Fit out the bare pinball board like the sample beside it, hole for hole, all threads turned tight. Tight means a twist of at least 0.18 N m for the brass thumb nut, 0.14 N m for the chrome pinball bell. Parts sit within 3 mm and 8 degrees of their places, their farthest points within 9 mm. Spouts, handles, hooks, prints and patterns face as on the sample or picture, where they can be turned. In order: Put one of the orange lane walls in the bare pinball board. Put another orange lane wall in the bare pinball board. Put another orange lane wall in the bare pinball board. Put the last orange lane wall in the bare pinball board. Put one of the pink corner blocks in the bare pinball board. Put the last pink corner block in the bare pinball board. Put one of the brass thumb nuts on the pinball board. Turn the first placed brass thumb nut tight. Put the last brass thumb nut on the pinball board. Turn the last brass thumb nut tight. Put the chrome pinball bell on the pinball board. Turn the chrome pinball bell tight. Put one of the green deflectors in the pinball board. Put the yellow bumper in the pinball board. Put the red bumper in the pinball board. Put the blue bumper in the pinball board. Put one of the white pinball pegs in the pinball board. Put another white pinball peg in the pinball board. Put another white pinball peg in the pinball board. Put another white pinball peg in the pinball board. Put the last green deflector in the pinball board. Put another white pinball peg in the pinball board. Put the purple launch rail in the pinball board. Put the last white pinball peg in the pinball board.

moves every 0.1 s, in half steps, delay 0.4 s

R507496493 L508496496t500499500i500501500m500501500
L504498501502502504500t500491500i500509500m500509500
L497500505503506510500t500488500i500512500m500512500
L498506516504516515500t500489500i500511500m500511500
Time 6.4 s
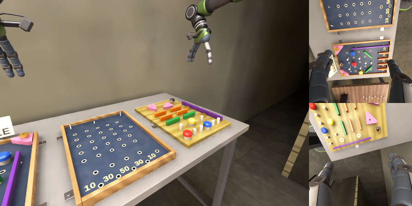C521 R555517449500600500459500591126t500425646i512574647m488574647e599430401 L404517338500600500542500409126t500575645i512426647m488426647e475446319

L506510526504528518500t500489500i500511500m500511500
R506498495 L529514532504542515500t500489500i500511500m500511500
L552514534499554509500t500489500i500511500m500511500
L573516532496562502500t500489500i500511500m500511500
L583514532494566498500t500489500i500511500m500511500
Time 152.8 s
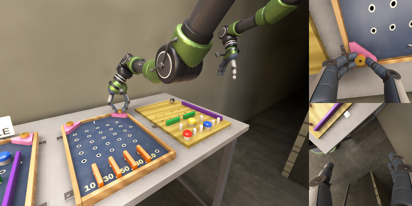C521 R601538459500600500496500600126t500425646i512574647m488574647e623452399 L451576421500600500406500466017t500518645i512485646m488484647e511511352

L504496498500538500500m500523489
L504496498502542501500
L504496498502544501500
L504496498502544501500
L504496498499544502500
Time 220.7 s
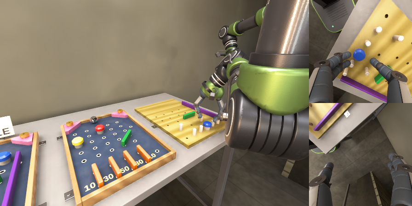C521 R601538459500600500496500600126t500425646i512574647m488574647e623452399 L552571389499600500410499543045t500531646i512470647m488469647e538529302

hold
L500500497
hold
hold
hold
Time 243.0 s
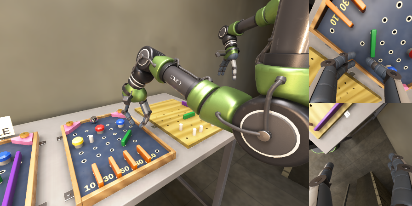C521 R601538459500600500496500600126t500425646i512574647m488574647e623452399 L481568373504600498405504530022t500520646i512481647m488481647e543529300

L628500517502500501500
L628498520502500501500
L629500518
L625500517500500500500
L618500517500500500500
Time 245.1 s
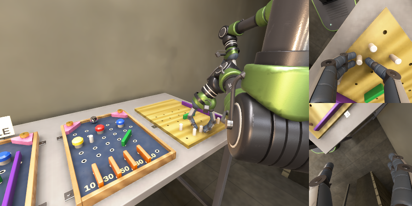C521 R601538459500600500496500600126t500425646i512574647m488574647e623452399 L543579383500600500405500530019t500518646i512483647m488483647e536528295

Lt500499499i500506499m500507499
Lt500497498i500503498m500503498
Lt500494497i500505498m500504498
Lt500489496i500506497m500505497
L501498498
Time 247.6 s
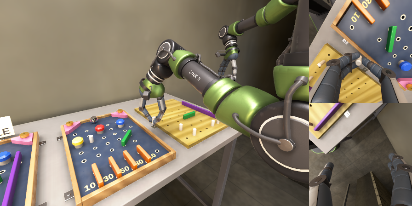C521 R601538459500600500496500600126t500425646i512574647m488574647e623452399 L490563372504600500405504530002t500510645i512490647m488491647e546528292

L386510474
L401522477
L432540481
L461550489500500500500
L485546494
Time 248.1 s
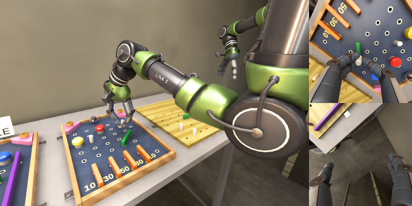C521 R601538459500600500496500600126t500425646i512574647m488574647e623452399 L465564366505600499405506530002t500509645i512490647m488491647e540529304

L497530498
L501514498
hold
hold
hold
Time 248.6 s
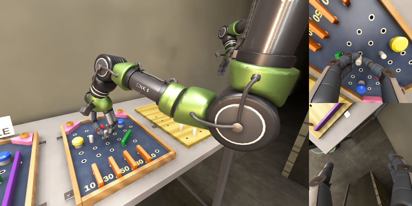C521 R601538459500600500496500600126t500425646i512574647m488574647e623452399 L450573363506600498405506530002t500509645i512490647m488491647e534529309

hold
L504498498
hold
hold
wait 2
L503502500
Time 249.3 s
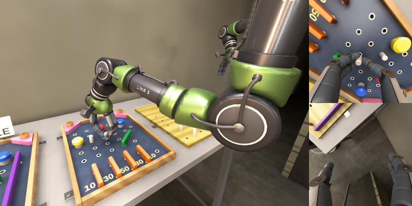C521 R601538459500600500496500600126t500425646i512574647m488574647e623452399 L450574363506600499405506530002t500509645i512490647m488491647e534529309

L503508500498500499500
L503510500
L501510498
L501510498
L501510498t500493497i500509496m500506497
L501510498
L502510497
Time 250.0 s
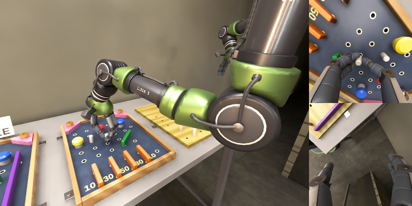C521 R601538459500600500496500600126t500425646i512574647m488574647e623452399 L451575363506600498405507530002t500509645i512490647m488491647e534529309

L502512497
L504512498
L503514500
L503514500
L502516497
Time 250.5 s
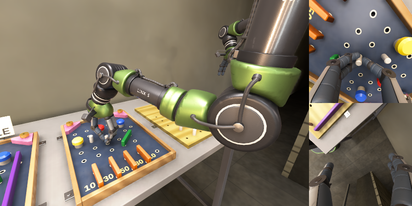C521 R601538459500600500496500600126t500425646i512574647m488574647e623452399 L450578363506600498405507530002t500510645i512491647m488492646e534529309

L502516497
L501498498
L501496498
hold
hold
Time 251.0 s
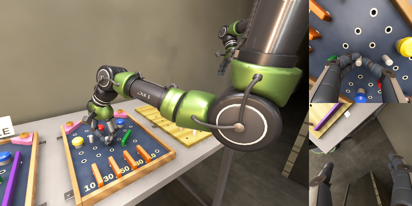C521 R601538459500600500496500600126t500425646i512574647m488574647e623452399 L450580363506600498405506530001t500509645i512491646m488492646e534529309

hold
hold
L504496498t500494498i500507498m500504499
Lt500497499i500503499m500502500
Lt500501500i500499500m500499500
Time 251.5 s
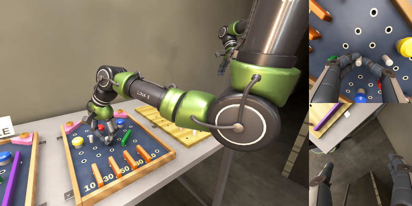C521 R601538459500600500496500600126t500425646i512574647m488574647e623452399 L450580363506600498405507530001t500510645i512491646m488492646e534529309

Lt500502500i500498500m500498500
Lt500503500i500497500m500497500
Lt500504500i500496500m500495500
Lt500506500i500494500m500493500
L501496498t500502500i500496500m500496500
L501492498t500505500i500494500m500494500
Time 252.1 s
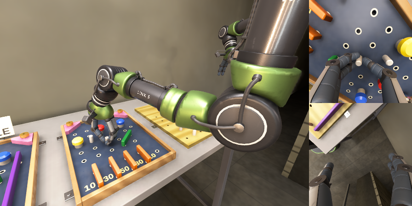C521 R601538459500600500496500600126t500425646i512574647m488574647e623452399 L450580363506600498405507530005t500512645i512490647m488491646e534529309

L501484498
L504468498
L506448499
L523442502
L545446505
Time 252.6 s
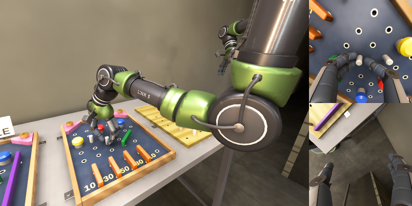C521 R601538459500600500496500600126t500425646i512574647m488574647e623452399 L451579363506600498405507530017t500517645i512483647m488484646e534529309

L577464508
L601480513500500503500
L619494516
L625498517
L627498519502500501500
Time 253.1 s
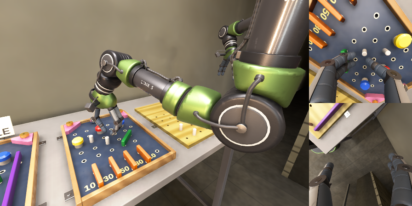C521 R601538459500600500496500600126t500425646i512574647m488574647e623452399 L455569364506600498405506530022t500520645i512481647m488481646e535529308

L627498519
L627500519502500501500
L627500519502500501500
L627500519503500502500
L627500519
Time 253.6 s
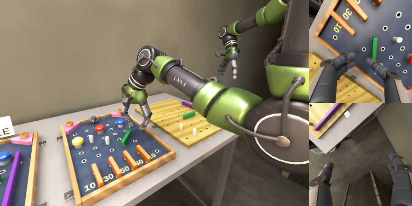C521 R601538459500600500496500600126t500425646i512574647m488574647e623452399 L481567368504600498405504530022t500520645i512481647m488481646e546528297

L627500519502500501500
L625500520
L619500518502500501500
L609500516
L584512513500500500500
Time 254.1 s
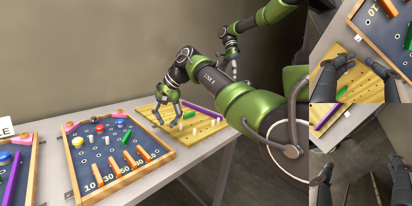C521 R601538459500600500496500600126t500425646i512574647m488574647e623452399 L509567373501600500405501530022t500520645i512481647m488481646e544527285

L557526509
L529544504
L512554501
L504550498
L501536498
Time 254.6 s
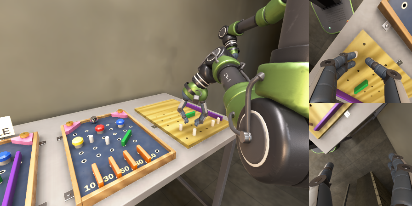C521 R601538459500600500496500600126t500425646i512574647m488574647e623453399 L533569377499600500405499530022t500520645i512481647m488481646e536527286

L501518498
hold
hold
hold
L500500497t500495500i500505500m500504500
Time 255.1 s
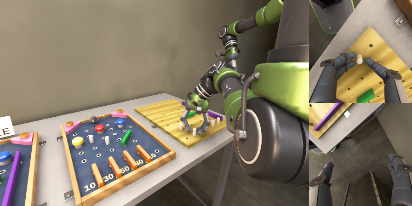C521 R601538459500600500496500600126t500425646i512574647m488574647e623452399 L535578377500600500405500530022t500520645i512481647m488481646e535527287

L500502497
Lt500495500i500505500m500504500
Lt500495500i500505500m500505500
Lt500495500i500505500
Lt500495500i500505500m500504500
Lt500495500i500505500m500505500
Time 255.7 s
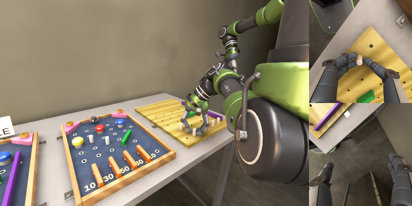C521 R601538459500600500496500600126t500425646i512574647m488574647e623452399 L535579377500600500405500530015t500516645i512484647m488484646e535527287

Lt500501500i500501500m500505500
Lt500498499i500502499m500501499
Lt500494497i500504498m500502498
L501494498t500491496i500506497m500503498
L501484498t500493497i500504498m500503499
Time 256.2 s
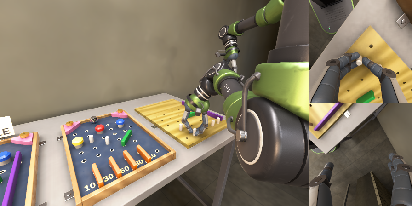C521 R601538459500600500496500600126t500425646i512574647m488574647e623452399 L535579377500600500405500530005t500511646i512489647m488489647e535527287

L500462497i500505498m500504499
L497444498
L483430493i500506498
L465430487
L435446478m500504498
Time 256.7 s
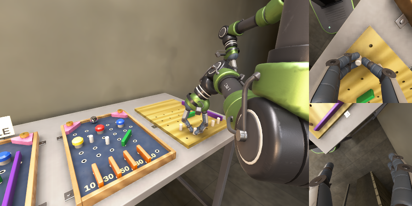C521 R601538459500600500496500600126t500425646i512574647m488574647e623452399 L535578377500600500405500530003t500509645i512490647m488489646e535527287

L409468472500500497500
L391486464
L382494463t500493497i500507497m500505498
L380496462500500500500
L380498462498500499500
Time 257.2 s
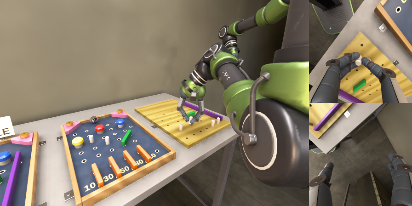C521 R601538459500600500496500600126t500425646i512574647m488574647e623452399 L527565375501600500405501530003t500509645i512490647m488490646e537527286

L380500462
L379500463500500500500
L377500462500500500500
L377500462
L377500462498500499500
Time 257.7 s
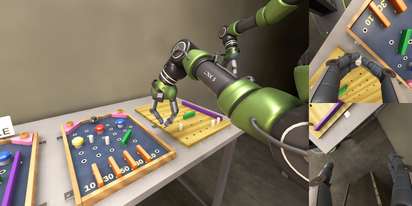C521 R601538459500600500496500600126t500425646i512574647m488574647e623453399 L503563368503600499405503530002t500509645i512490646m488490646e547526283

L382502463
L391510467
L408522471500500500500
L435540478
L462550485
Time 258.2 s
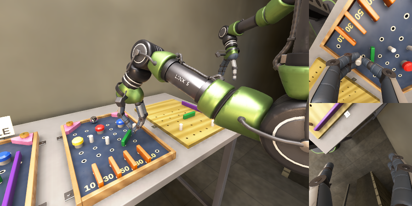C521 R601538459500600500496500600126t500425646i512574647m488574647e623452399 L474564359505600499405505530002t500509645i512490646m488490646e549528295

L486546492
L497530498
L501514498
hold
L502500497500500500500
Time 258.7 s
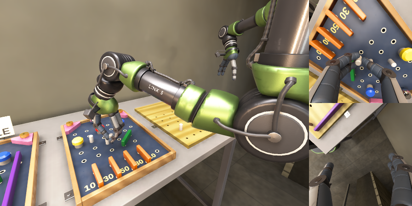C521 R601538459500600500496500600126t500425646i512574647m488574647e623452399 L457571354506600499405506530002t500509645i512490646m488490646e542529303

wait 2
L503500500
L501506498497500500500
L501510498
L500510500
L501510498498500499500
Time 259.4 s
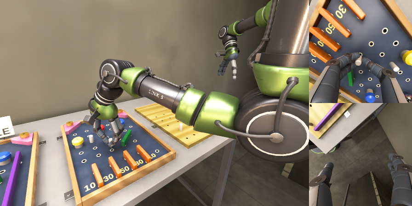C521 R601538459500600500496500600126t500425646i512574647m488574647e623452399 L457574354506600498405506530002t500509645i512490646m488490646e543529303

L501510498
L501510498
L501510498
L501510498
L502512497
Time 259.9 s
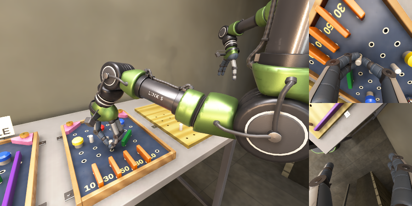C521 R601538459500600500496500600126t500425646i512574647m488574647e623452399 L457577354506600497405507530002t500509645i512490646m488490646e542529303

L504514498
L504516498
L503516500
L501516498t500495498i500507497
L502516497
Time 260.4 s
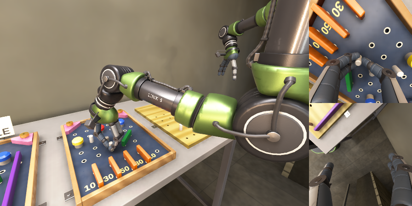C521 R601538459500600500496500600126t500425646i512574647m488574647e623452399 L456579354506600496405507530002t500509644i512490646m488490646e542529303

L501500498t500494498i500506498
hold
hold
hold
hold
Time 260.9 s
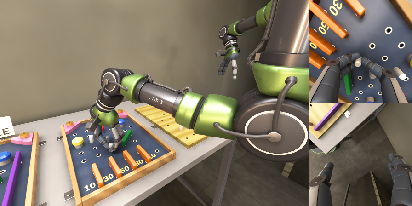C521 R601538459500600500496500600126t500425646i512574647m488574647e623453399 L456580354506600497405507530001t500508644i512491646m488490645e542529303

hold
hold
L502498497t500495498i500505498m500504499
Lt500502500i500500499m500499500
Lt500508501i500494501m500495501
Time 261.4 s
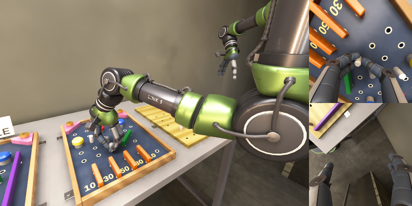C521 R601538459500600500496500600126t500425646i512574647m488574647e623452399 L456580354506600496405507530001t500508644i512490646m488490646e542529303

Lt500509501i500493501m500493501
Lt500509501i500492501m500493501
Lt500507501m500494500
L501498498t500505501i500498500m500498500
Lt500506501i500498500m500498500
L501492498t500506501
L503482500
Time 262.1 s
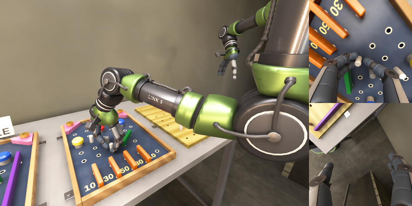C521 R601538459500600500496500600126t500425646i512574647m488574647e623452399 L457580354507600496405507530014t500516645i512484647m488484647e542529303

L504462501t500502500
L510444503t500498500
L529440508t500497500
L552448517502502501500
L581468528502504501500
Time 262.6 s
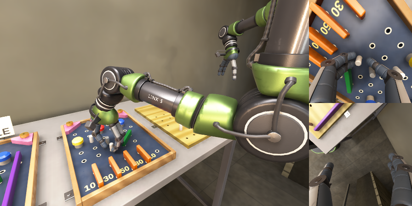C521 R601538459500600500496500600126t500425646i512574647m488574647e623452399 L457579354507600496405507530025t500523646i512481647m488481647e542529303

L604484537502504501500
L616494543502504501500
L621498544502504501500
L622498545502504501500
L622500545502504501500
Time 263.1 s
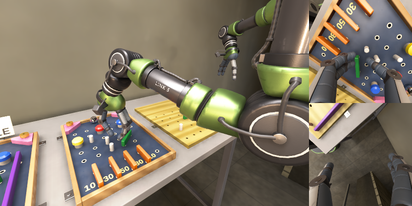C521 R601538459500600500496500600126t500425646i512574647m488574647e623452399 L464568357506600497405506531023t500521646i512481647m488481647e545529301

L622500545502504501500
L621500547502504501500
L622500545502506501500
L622500545
L622500545503504500500
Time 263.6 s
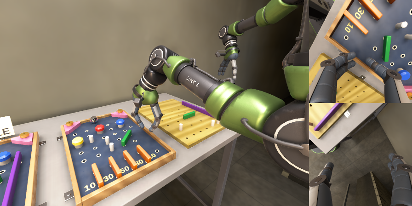C521 R601538459500600500496500600126t500425646i512574647m488574647e623452399 L491567367504600497406504534023t500521646i512481647m488481647e548527289

L623498548503504500500
L623498548503504500500
L624498546500504500500
L624500546500504500500
L621500547500506500500
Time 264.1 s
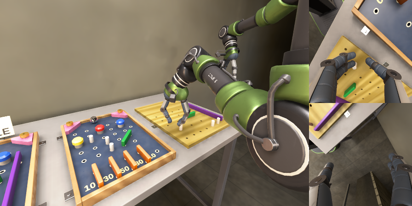C521 R601538459500600500496500600126t500425646i512574647m488574647e623453399 L517568378501600498407502537023t500521646i512481647m488481647e540527287

L615500545
L604500540503504500500
L578510528
L552526517
L524546507
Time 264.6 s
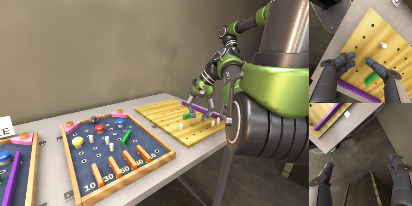C521 R601538459500600500496500600126t500425646i512574647m488574647e623452399 L545568389500600499409500541023t500521646i512481647m488481647e538529300

L510556503
L501550498
L501534498
hold
hold
